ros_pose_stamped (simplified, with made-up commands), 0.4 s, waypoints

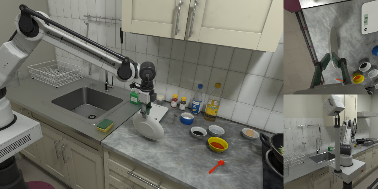R 396 -706 1052, 7 -1 -100, 100 -5 7, 5. Base. Camera -351 -1033 1571, 81 39 -44, 46 -89 6
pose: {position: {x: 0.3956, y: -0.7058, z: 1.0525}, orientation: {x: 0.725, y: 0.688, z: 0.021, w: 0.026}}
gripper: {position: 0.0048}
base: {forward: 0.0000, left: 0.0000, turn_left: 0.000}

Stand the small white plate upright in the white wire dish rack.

pose: {position: {x: 0.4086, y: -0.6285, z: 1.1368}, orientation: {x: 0.675, y: 0.735, z: -0.045, w: -0.040}}
gripper: {position: 0.0000}
base: {forward: -0.0001, left: 0.0000, turn_left: 0.000}
